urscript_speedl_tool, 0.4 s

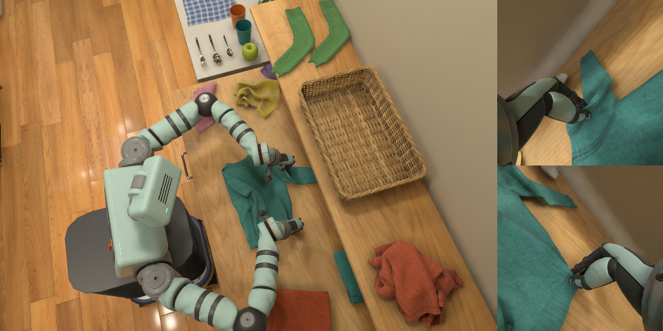R 116 1309 282, 0 100 1, 94 0 35, 0, tips 13 30 105, 19 42 106, 2 41 105. L 99 1296 517, 0 100 -1, -95 0 -32, 0, tips 12 -30 105, 17 -42 106, 5 -42 106. Base. Camera 2130, -3 93 38, 100 4 0

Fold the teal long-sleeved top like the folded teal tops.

speedl(in_tool([0.000, -0.005, -0.012, -0.11, 0.01, 0.00]), a=5) # right
rq_move(255) # right
set_thumb([0.000, 0.000, 0.000]) # right
set_index([0.000, 0.000, 0.000]) # right
set_middle([0.000, 0.000, 0.000]) # right
speedl(in_tool([0.000, 0.017, -0.042, 0.00, 0.00, 0.04]), a=5) # left
rq_move(255) # left
set_thumb([0.000, 0.000, 0.000]) # left
set_index([0.000, 0.000, 0.000]) # left
set_middle([0.000, 0.000, 0.000]) # left
set_base([0.000, 0.000, 0.000])
